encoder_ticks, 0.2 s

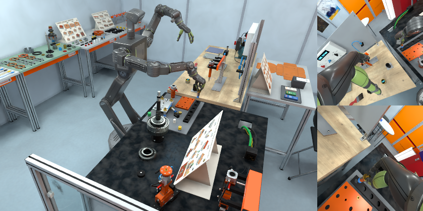R joints 87 15 -93 71 61 -60 50, 633 -17 988, -1 -1 -100, 97 24 -1, 0, tips 15 38 124, 16 57 126, 7 45 62, -10 42 56, -22 42 51. L joints -8 136 41 115 114 -66 52, 409 216 1281, 0 0 -100, -100 0 0, 96, tips 15 12 123, 21 -106 124, 4 -106 125, -13 -107 122, -28 -104 102. Torso joints 467. Base. Camera 938 -1598 1834, -32 78 -54, 92 40 3
3040,2224,990,2852,2745,1369,2616,0,15,38,124,16,57,126,7,45,62,-10,42,56,-22,42,51,1954,3591,2516,3354,3341,1295,2639,96,15,12,123,21,-106,124,4,-106,125,-13,-107,122,-28,-104,102,467,0,0,2048

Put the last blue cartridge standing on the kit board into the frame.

3052,2255,996,2904,2751,1355,2615,0,16,51,119,18,43,120,7,44,63,-11,42,56,-22,42,51,1955,3592,2516,3355,3341,1295,2640,96,15,12,123,21,-106,124,4,-106,125,-13,-107,122,-28,-104,102,467,0,0,2048
